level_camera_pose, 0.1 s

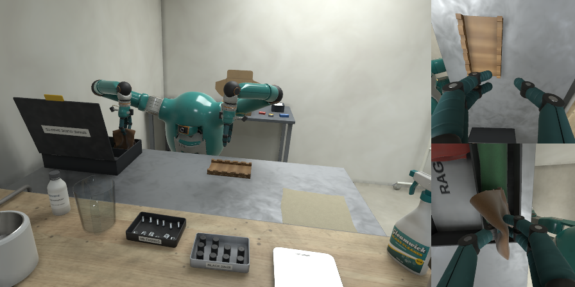R -470 492 1415, -7 100 1, 16 0 99, 0, tips 0 -7 146, 12 8 147, -12 7 147. L 61 437 1183, -7 100 1, -16 0 -99, 37, tips 0 28 145, 12 -27 147, -12 -26 147. Base. Camera 621, 1 36 93, 100 -3 0
R382623604493600501516500599000t500500500i500500500m500500500 L515609546493600501484500401037t500500500i500500500m500500500 B500500500

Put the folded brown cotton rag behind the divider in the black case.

R382625603493600501516500599000t500512494i500490496m500490496
